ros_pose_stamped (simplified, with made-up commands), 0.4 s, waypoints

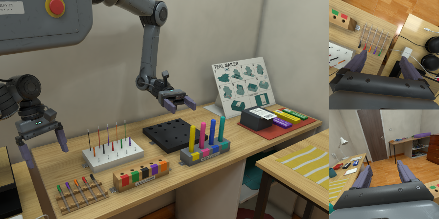R -173 -446 241, -91 42 -1, 42 91 0, 71. L -11 -12 170, -24 -6 -97, 4 100 -7, 94. Base. Camera -712 268 624, 60 -69 -40, -74 -67 2
right_pose: {position: {x: -0.1731, y: -0.4464, z: 0.2411}, orientation: {x: -0.151, y: -0.695, z: -0.152, w: 0.687}}
right_gripper: {position: 0.0714}
left_pose: {position: {x: -0.0113, y: -0.0125, z: 0.1701}, orientation: {x: -0.025, y: -0.992, z: 0.032, w: 0.118}}
left_gripper: {position: 0.0940}
base: {forward: 0.0000, left: 0.0000, turn_left: 0.000}

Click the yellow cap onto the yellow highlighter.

right_pose: {position: {x: -0.1728, y: -0.4452, z: 0.2419}, orientation: {x: -0.151, y: -0.690, z: -0.152, w: 0.691}}
right_gripper: {position: 0.0940}
left_pose: {position: {x: -0.0113, y: -0.0127, z: 0.1701}, orientation: {x: -0.025, y: -0.992, z: 0.032, w: 0.118}}
base: {forward: 0.0002, left: 0.0000, turn_left: 0.001}
